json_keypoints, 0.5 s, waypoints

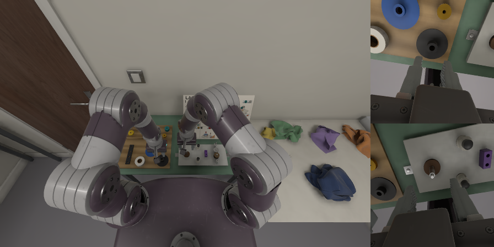R 353 -7 971, 0 0 -100, -1 -100 0, 56. L 316 141 964, 0 0 -100, 0 -100 0, 32. Base. Head 0 55. Camera 14 1 1689, 57 0 -82, 0 -100 0
{"right": {"points": [353.0, -6.7, 1091.0, 353.5, 31.0, 970.9, 352.8, -45.0, 971.1]}, "left": {"points": [315.9, 140.8, 1084.4, 316.4, 114.5, 964.5, 316.5, 166.7, 964.4]}, "base": [0.0, 0.0, 0.000], "head": [0.000, 0.961]}

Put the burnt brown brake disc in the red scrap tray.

{"right": {"points": [353.6, -7.7, 997.2, 354.3, 30.2, 877.2, 353.6, -45.8, 877.3]}, "left": {"points": [315.8, 140.7, 1084.4, 316.4, 114.5, 964.4, 316.4, 166.7, 964.4]}, "base": [0.1, 0.0, 0.000], "head": [0.002, 0.960]}
